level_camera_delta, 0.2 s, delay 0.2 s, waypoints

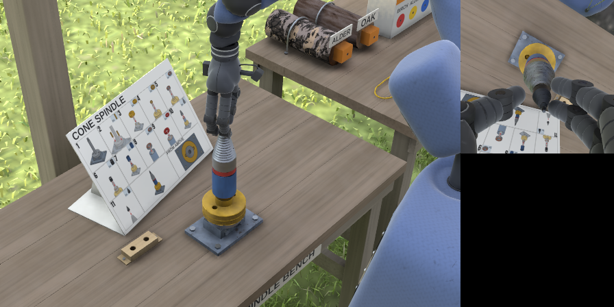R -6 966 1319, 0 100 -3, -31 -3 -95, 28, tips 0 -26 176, 15 25 178, -15 24 178. Base. Camera 1297, 0 62 78, 100 -1 0

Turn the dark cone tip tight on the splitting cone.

R497501499499414501501t500500500i500500500m500500500 B500500500
